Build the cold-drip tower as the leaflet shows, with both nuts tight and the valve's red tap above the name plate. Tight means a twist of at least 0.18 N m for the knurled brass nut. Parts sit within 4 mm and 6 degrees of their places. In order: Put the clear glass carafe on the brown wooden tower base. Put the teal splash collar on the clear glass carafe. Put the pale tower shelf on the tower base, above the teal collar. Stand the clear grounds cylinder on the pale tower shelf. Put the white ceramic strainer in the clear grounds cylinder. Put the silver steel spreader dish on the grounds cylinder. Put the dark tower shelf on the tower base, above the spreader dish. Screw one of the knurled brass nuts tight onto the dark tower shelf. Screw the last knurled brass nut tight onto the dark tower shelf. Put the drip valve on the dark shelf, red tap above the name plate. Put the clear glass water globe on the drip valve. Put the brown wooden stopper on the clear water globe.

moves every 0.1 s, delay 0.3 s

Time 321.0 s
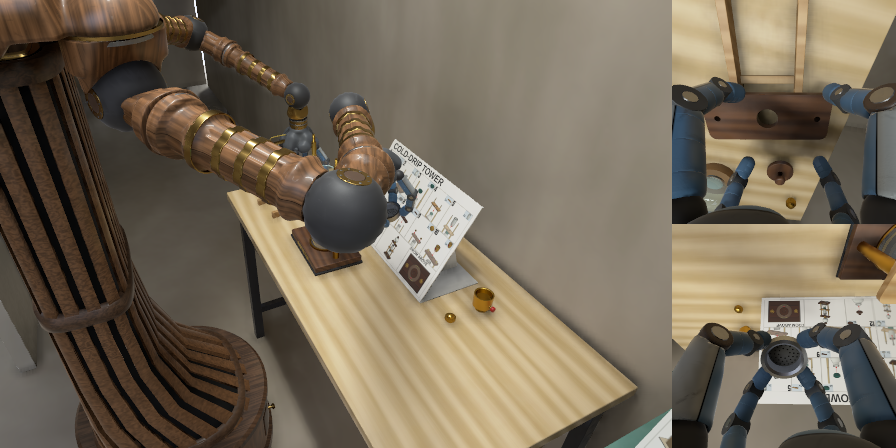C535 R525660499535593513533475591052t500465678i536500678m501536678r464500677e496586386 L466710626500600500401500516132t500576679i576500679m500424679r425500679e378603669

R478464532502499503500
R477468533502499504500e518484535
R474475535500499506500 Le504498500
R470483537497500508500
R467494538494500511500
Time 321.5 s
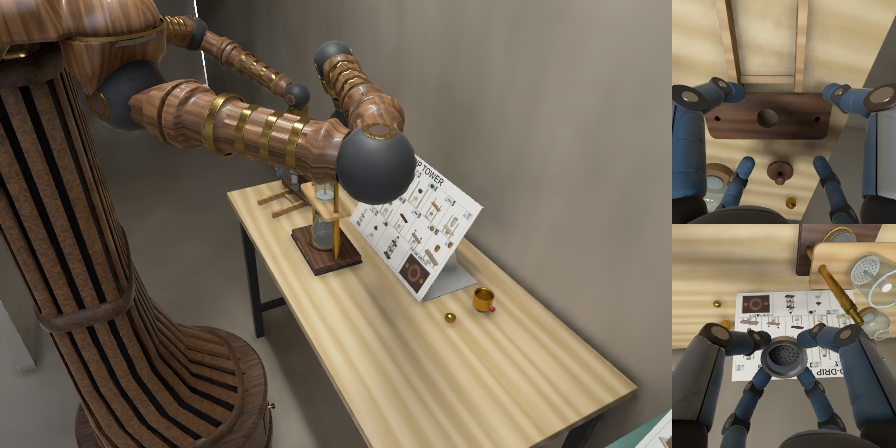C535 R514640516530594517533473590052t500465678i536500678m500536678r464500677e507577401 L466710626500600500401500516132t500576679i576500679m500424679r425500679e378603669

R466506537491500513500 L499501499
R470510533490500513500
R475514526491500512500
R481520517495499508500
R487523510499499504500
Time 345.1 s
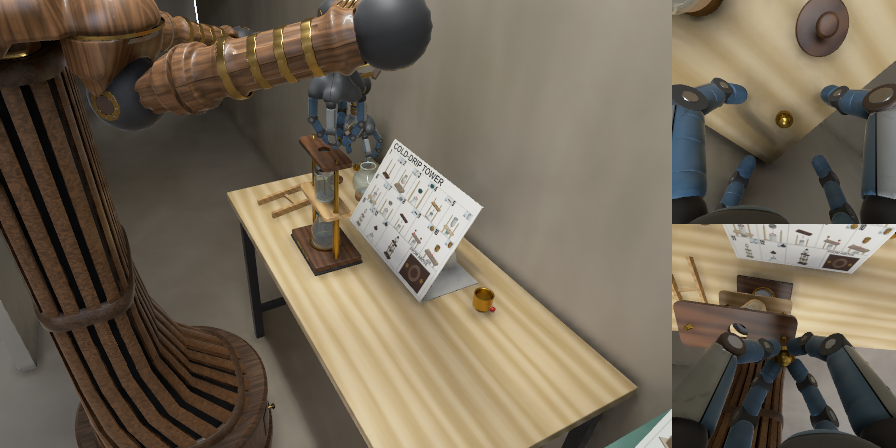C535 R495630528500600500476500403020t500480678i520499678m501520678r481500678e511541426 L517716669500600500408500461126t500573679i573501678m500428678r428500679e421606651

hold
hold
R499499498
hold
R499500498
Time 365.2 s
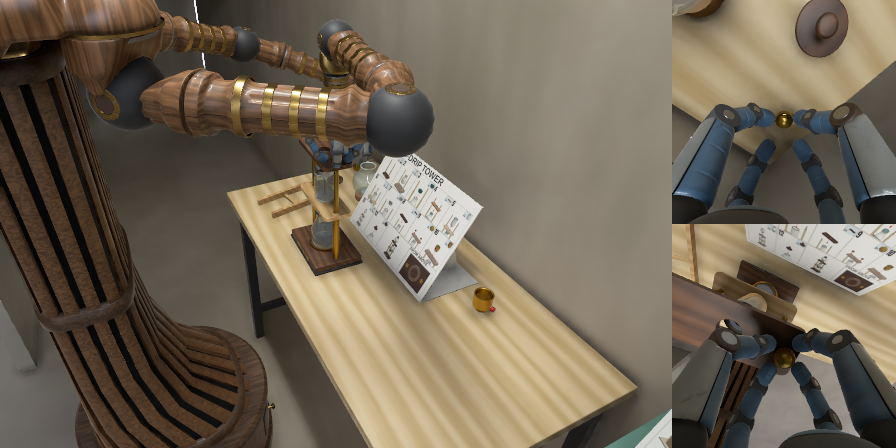C535 R495641528500600500504500400035t500473679i528500679m500528678r472500678e516573426 L517716669500600500408500461041t500530679i530500679m500470679r470500679e421607650

R499497499
R499496498m500496500
Rt500504500i495500500m500496500r504500500
R499498499500509500500t500504500i496500500m500496500r504500500
R500499500500527500500t500502500i497500499m500497499r503500499
R500499499500541500500t500505497i492500495m500492496r508500496e501499501
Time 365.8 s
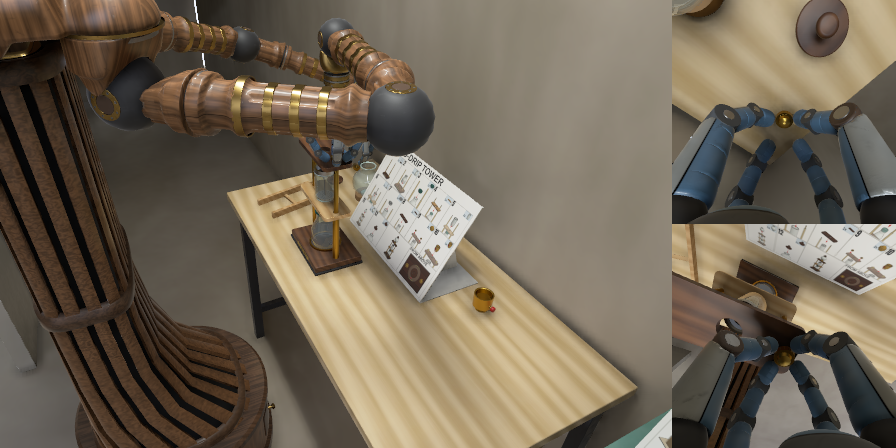C535 R495641528500600500504500400028t500476678i524500679m500524679r476500678e516573426 L517716669500600500408500461041t500530679i530500679m500470679r470500679e421607650

R499499499500546500500t500508495i487500493m500487493r512500493
R499499499500546500500i487500493m499487493r512499493
R499499499500546500500i489500494e500500502
R499499499500546499500
R499498499500546499500
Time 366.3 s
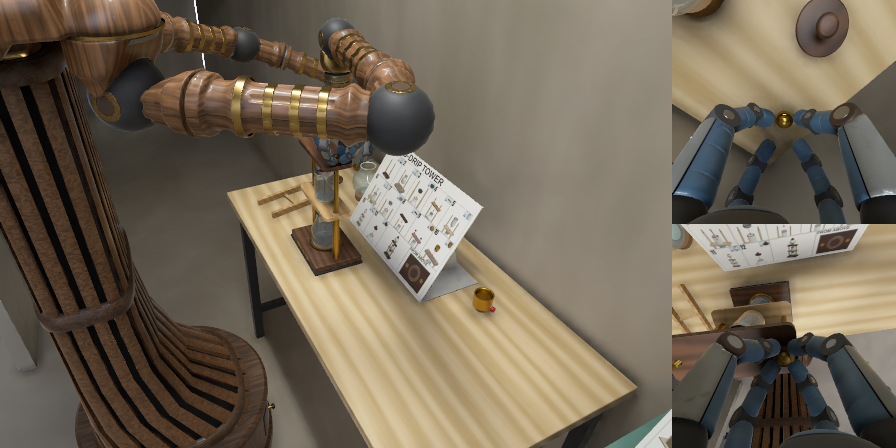C535 R495641528499600500444499417020t500480677i520500677m501520678r480501677e516573426 L517716669500600500408500461041t500530679i530500679m500470679r470500679e421607651

R499498499500545500500e501499501
R499499500500545500500
R499498500500546500500e501499501
R499498499500546500500
R499499499500546500500e500500500
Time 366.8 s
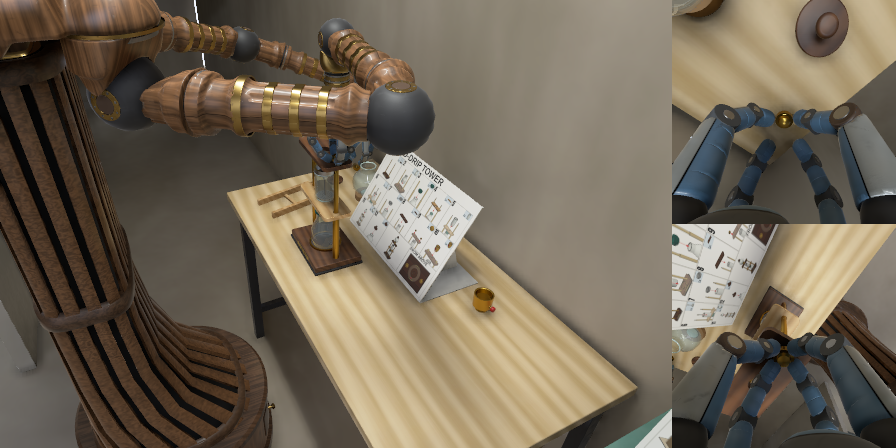C535 R495641528500600500401500490020t500480677i520500677m500520677r480500677e516572426 L517716669500600500408500461041t500530679i530500679m500470679r470500679e421607650

R499498499500546500500
R499498499500546500500e500499501
R499499499500546500500
R499498499500546500500
R499498499500545500500e500500502
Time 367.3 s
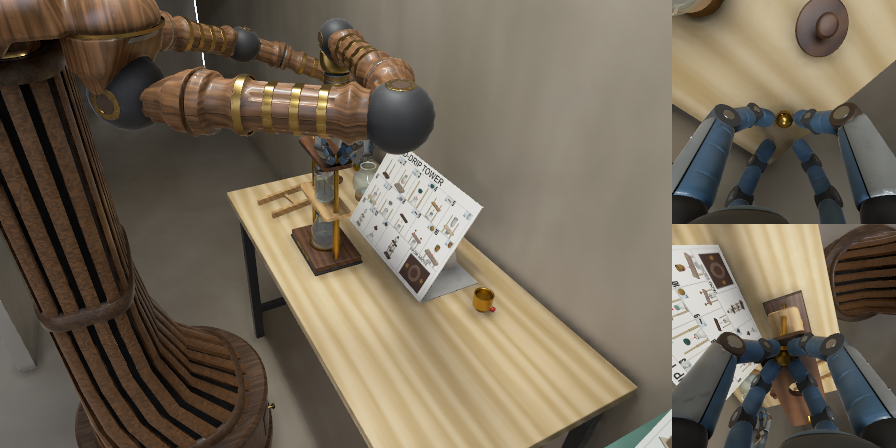C535 R495641528500600500429500571020t500480677i520499677m501520677r480500677e516572426 L517716669500600500408500461041t500530679i530500679m500470679r470500679e421607650

R499499499500545500500
R499498499500546500500e501499501
R499498499500546500500
R499499499500546500500e500498501
R499498499500546500500
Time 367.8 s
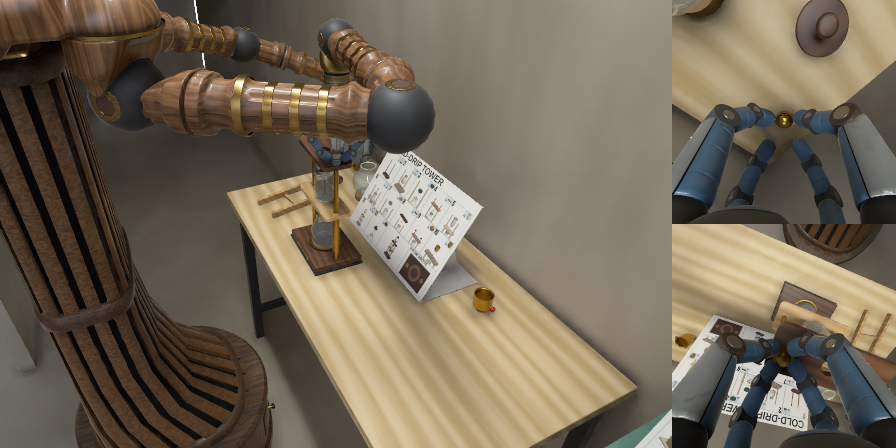C535 R495641528500600500509500600020t500480677i520499677m500520677r480500677e516572426 L517716669500600500408500461041t500530679i530500679m500470679r470500679e421607651

R499498499500546499500
R499499499500546499500e501500501
R499498499501545500500
R499499499501545500500e499498500
R499498499500546500500
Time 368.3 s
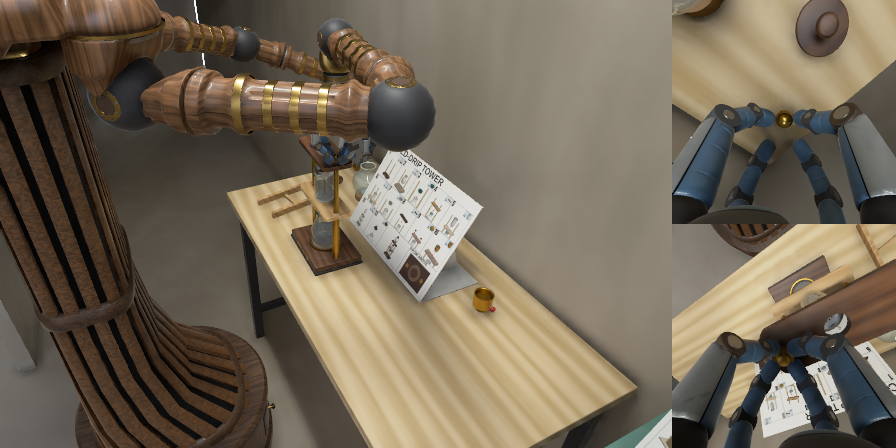C535 R495641528501600500583500556020t500480677i520500677m500520677r480500677e516571426 L517716669500600500408500461041t500530679i530500679m500470679r470500679e421607651

R499498499500546500500
R499499499500546500500e501500501
R499498499500546500500i490501495
R499499499501546500500e499499501
R499498499501543500500
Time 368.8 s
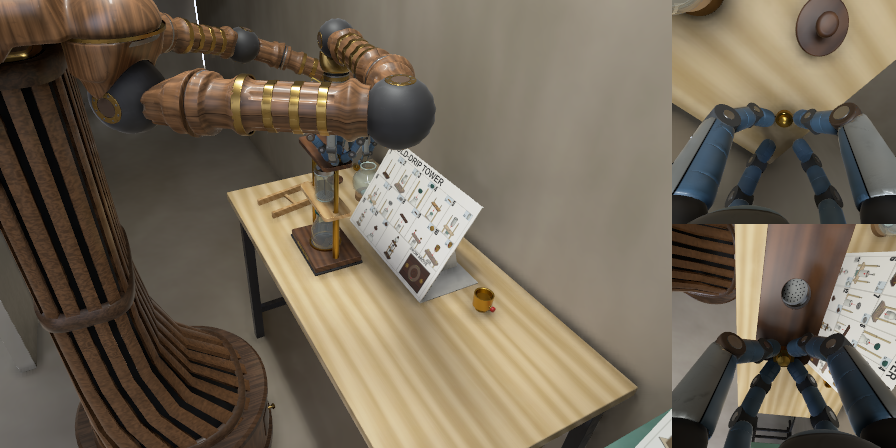C535 R495641528500600500596500472020t500480677i520500677m500520677r480500677e516570426 L517716669500600500408500461041t500530679i530500679m500470679r470500679e421607651

R499498499500528500500
hold
hold
hold
R499498499500500500500
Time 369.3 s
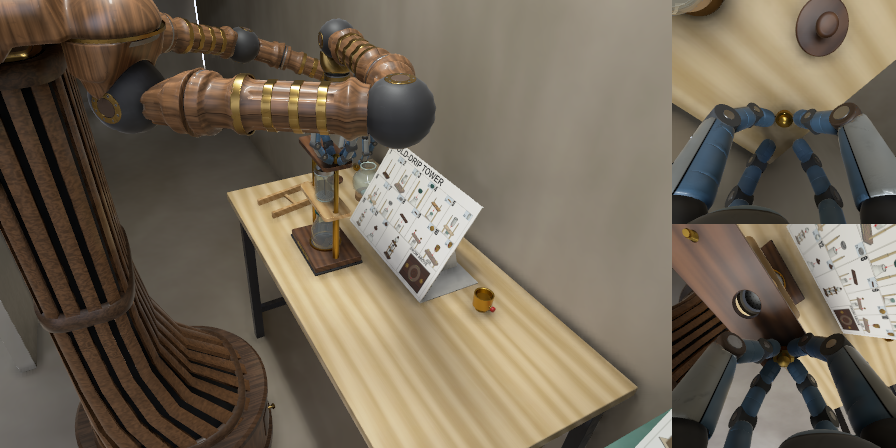C535 R495641528500600500556500417020t500480677i520500677m500520677r480500677e515570426 L517716669500600500408500461041t500530679i530500679m500470679r470500679e421607651

hold
Rt500504498i494500497m499494497r506500497
Rt500501500i499500500m500499500r501500500
Rt500499500i501500500m500501500r499500500
R499497499t500498500i502500500m500501500r499500500
R499497499500490500500t500498499i502500499m500502499r498500499
R499498499500471500500t500497499i503500499m500502499r497500499
R499499499500458500500t500497500i503500500m500503500e500502503
